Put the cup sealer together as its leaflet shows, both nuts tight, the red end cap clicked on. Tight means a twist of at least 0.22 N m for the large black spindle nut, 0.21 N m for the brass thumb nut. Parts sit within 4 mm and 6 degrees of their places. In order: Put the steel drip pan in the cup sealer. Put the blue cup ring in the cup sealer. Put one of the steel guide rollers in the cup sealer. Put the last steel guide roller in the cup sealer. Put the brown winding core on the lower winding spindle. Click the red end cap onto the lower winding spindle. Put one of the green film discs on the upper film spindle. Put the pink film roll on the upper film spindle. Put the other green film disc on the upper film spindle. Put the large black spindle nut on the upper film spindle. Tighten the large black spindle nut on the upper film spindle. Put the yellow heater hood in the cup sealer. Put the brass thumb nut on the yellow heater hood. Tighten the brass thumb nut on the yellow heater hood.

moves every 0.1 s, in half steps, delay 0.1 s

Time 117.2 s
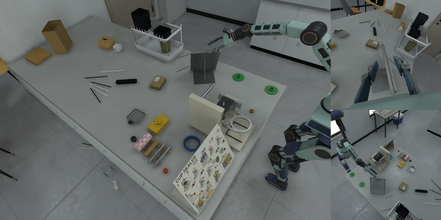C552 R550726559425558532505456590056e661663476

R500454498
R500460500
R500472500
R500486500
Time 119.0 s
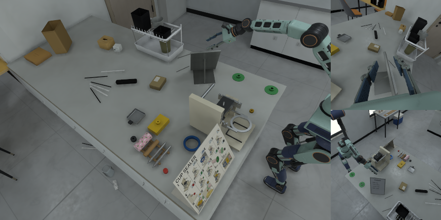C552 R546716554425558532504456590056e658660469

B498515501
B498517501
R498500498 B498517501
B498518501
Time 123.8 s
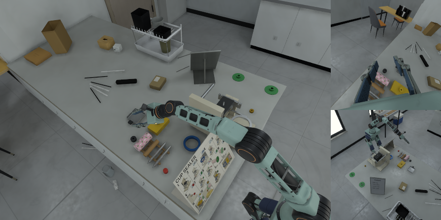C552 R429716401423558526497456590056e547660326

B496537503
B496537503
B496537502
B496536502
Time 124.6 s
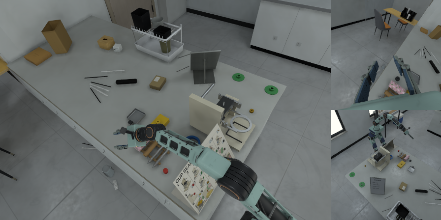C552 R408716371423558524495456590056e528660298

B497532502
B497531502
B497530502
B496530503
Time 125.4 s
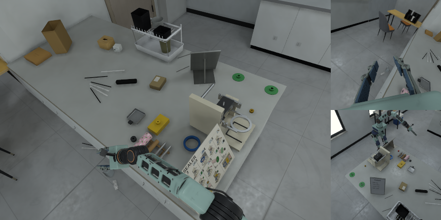C552 R391716345422558523494456590056e513660275

B498524502
B498523502
B497522501
B497521501
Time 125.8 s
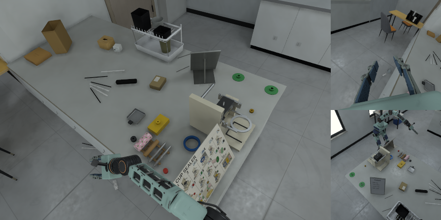C552 R384716335422558523493456590056e506660265

B498520501
B498518502
B498518501
B498516501
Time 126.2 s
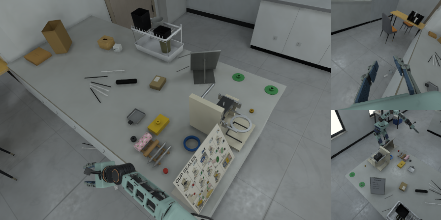C552 R379716327422558523493456590056e502660257

B499515501
B499513501
B499512501
B499511501
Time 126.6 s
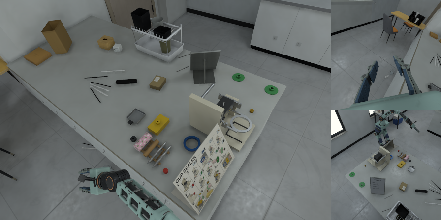C552 R376716322422558523493456589056e498660252

B499510501
B499508500
B499506500
B499505501
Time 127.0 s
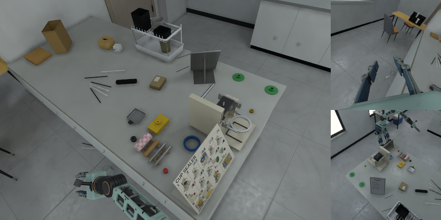C552 R373716318422558522493456589056e495660248

B500504501
B500503500
hold
B501502500
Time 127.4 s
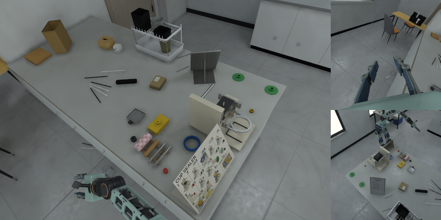C552 R372716316422558522493456589056e494660246

B505506500
B511511500
B517517500
B522521501
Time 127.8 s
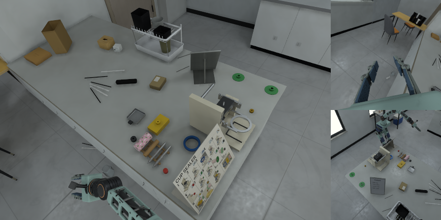C552 R368716316422558522493456589056e491660246

B527526501
B530529501
B533532500
B535534501
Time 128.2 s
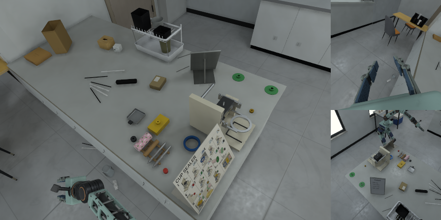C552 R351716314422558522492456589056e475660244

B536536501
B536536501
B537536500
B535534501
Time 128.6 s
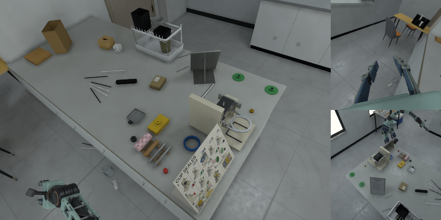C552 R331716311422558522492456589056e453661242

B533532501
B529529501
B526525500
B521521500
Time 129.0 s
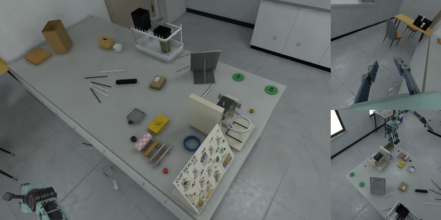C552 R308716308422558522492456589056e433661239

B517516500
B511511500
B506505500
B504502500
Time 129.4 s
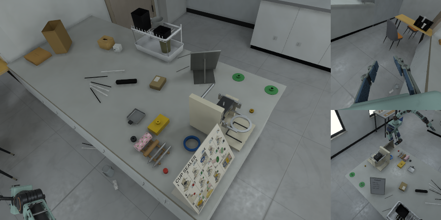C552 R300716307422558522492456589056e422661238

B508501500
B516502500
B526503500
B534504500
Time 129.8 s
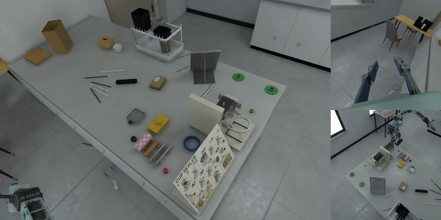C552 R295716310422558522492456589056e419660240

B541505500
B548506500
B554507500
B559508500
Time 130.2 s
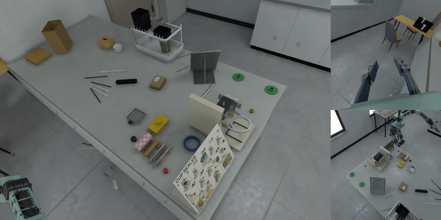C552 R279716320422558522492456589056e404660249

B563508500
B566508500
B568508499
B569508499
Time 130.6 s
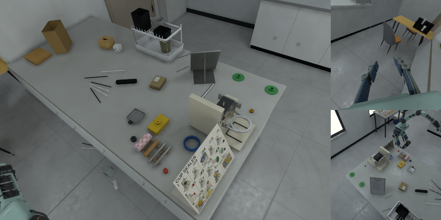C552 R258716332422558522492456589056e380660263

B568509500
B567509500
B565508500
B563507500
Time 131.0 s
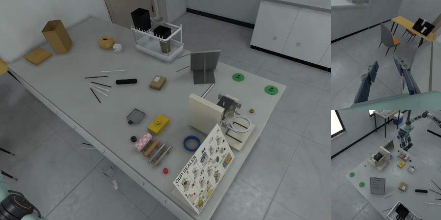C552 R229716350422558522492456589056e354661279

B557507500
B552507499
B547506499
B540505500
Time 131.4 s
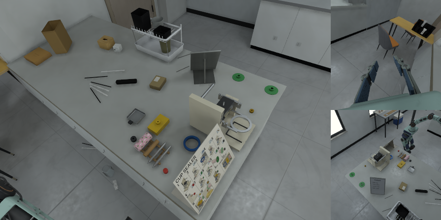C552 R208716363422558522492456589056e332661292

B533504500
B525503500
B517502500
B508501500
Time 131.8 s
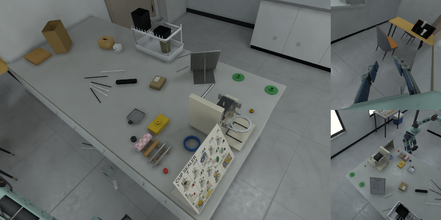C552 R197716370422558522492456589056e319661300

hold
hold
hold
R504506504502498498500
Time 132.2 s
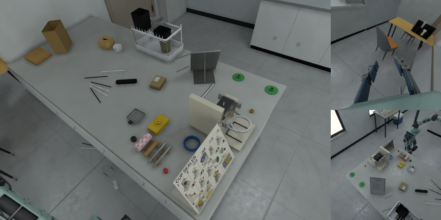C552 R195716371422558522492456589056e317661301

R511516509508496493500
R523528517515492487500
R536542526523488479500
R552554535530484472500
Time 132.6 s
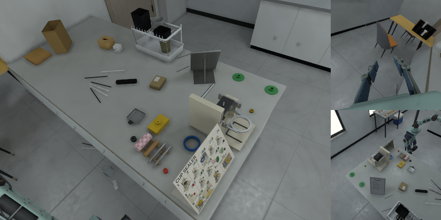C552 R199720374425562523485449585056e317661302

R563564542534480466500e505502510
R577572549539474458500e507502514
R595580556543468451500e505502512
R608584559546462445500e505504512
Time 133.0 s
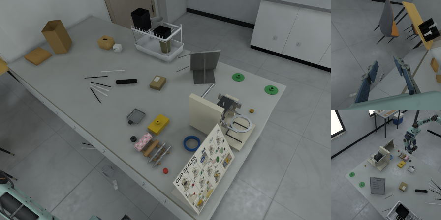C552 R212733382437572529460437567056e318661304

R624584562544456439500e507504512
R638580565542452433500e505504514
R648576565541446426500e505504514
R656570564537442420500e507506516
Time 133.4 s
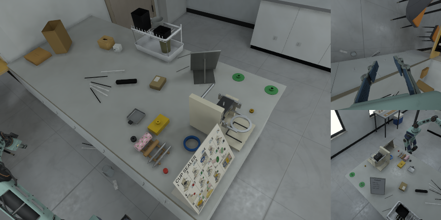C552 R239751396461583539417450525056e320661307

R667562561531438416500
R673552557524434411500
R673542553518430409500e507508516
R669532549512430409500e511506519
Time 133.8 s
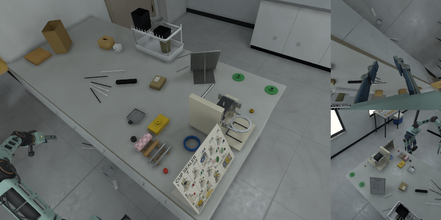C552 R279766410497587550407516467056e322662311

R666522545504430406500e509506519
R654512540498432408500e507508518
R640506533492434411500e507508516
R632500528487438413500e509506515
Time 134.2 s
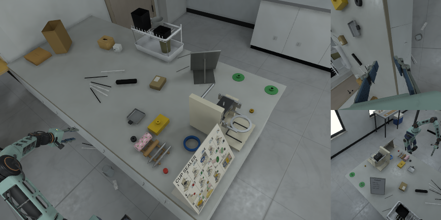C552 R314770420525578558466563430056e325663315

R621498524485440417500e509506515
R605496521483444423500e507506512
R591494516480450429500e507506512
R577494513480456435500e507504512
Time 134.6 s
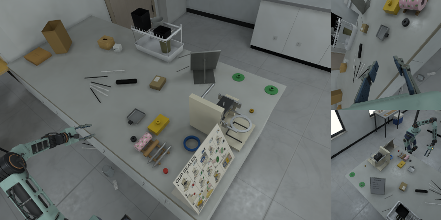C552 R339770425541565564538552423056e328664318

R565496510482462443500e507504510
R554498507481466451500
R544498507485472459500
R534496504488478467500e504502506
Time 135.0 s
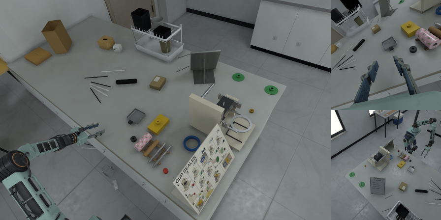C552 R352769426547557568572521433056e330665320

R522498501490484475500e508500506
R514498501493490486500
R504500500496496494500
R502500500
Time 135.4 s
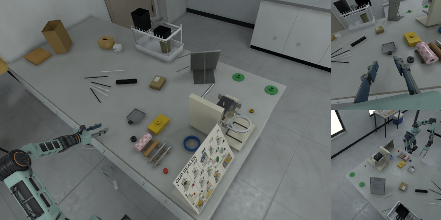C552 R357769427548553570582501443056e331665321

hold
hold
hold
R515514519
R532532538
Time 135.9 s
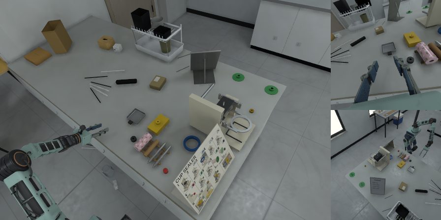C552 R358769427548553570582500443056e331665322

R551548555
R556552564
R562556568502500500500
R562556568502502500500
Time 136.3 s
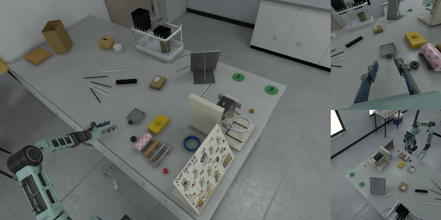C552 R369779440549553569582500442056e332675331

R560556568
R554550562
R543540549
R528526534
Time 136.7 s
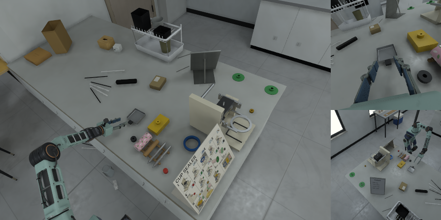C552 R380790453550553569581500441056e339691343

R513512517
hold
hold
hold
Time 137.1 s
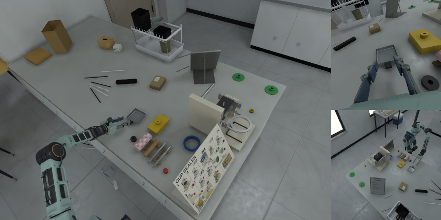C552 R384793457550553569581500442056e342696346

hold
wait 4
R498500502
hold
R500502500
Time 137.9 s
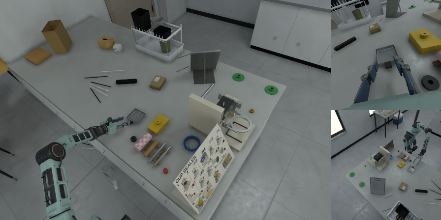C552 R384793457549553569581500442056e342696346

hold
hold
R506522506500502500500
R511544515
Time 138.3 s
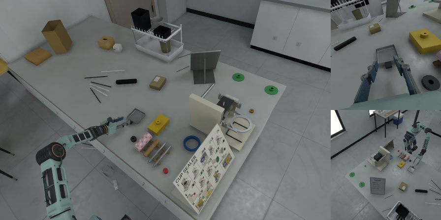C552 R384794457549553569581500442056e342696346

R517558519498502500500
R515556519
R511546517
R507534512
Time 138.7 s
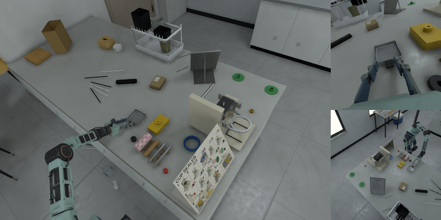C552 R387804461551553568580500440056e345707350

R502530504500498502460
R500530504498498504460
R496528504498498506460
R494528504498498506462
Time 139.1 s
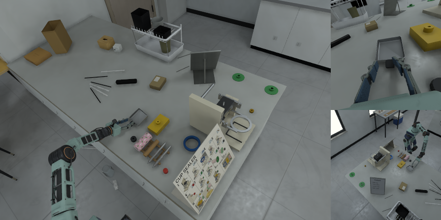C552 R389805462553551568580498440050e346710351

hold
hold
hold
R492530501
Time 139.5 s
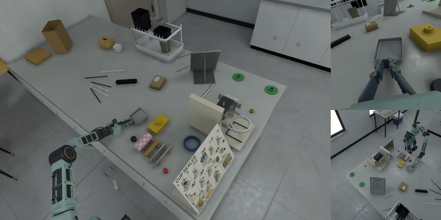C552 R389805462553551568580498439018e346711351

hold
hold
R490518503
R490504503
R492492501
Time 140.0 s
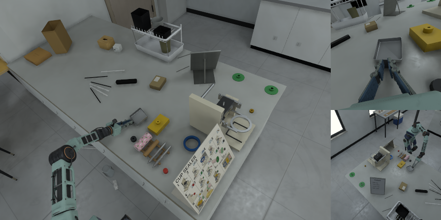C552 R389805462553551568580498440014e346710351

R498480500500500504540
R498464500500502504540
R496462498500506502540
R494466498500518502536
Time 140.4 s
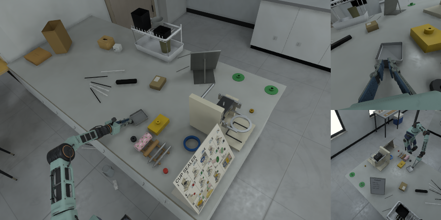C552 R388801462551553567580500440021e347705350

R490478493498528504500
R489482491496532504500
R489484491496532504500
R490488493496524504500
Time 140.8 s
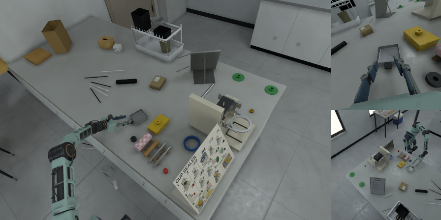C552 R386795461561555557568501426057e350705351

R494494494498516502500
R498496498500508500500
R498500500
hold
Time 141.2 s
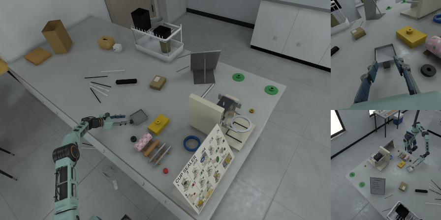C552 R384793460567558547557500418057e351709352

hold
hold
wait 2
R503522510500502500500
R507544520500504500500
